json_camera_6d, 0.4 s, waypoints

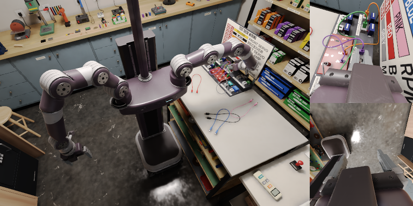R -405 305 898, 8 62 78, -93 33 -17, 94. L 611 -297 1322, -19 -18 96, 92 -37 12, 15. Base. Camera 978, -8 -63 -78
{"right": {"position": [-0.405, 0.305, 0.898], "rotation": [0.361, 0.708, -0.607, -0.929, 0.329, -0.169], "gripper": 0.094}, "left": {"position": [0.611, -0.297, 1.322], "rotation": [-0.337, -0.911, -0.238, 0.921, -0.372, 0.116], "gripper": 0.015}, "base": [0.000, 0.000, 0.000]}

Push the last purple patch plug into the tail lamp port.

{"right": {"position": [-0.404, 0.306, 0.898], "rotation": [0.361, 0.709, -0.606, -0.929, 0.329, -0.169], "gripper": 0.094}, "left": {"position": [0.614, -0.294, 1.322], "rotation": [-0.357, -0.906, -0.228, 0.911, -0.392, 0.128], "gripper": 0.000}, "base": [0.000, 0.000, -0.001]}
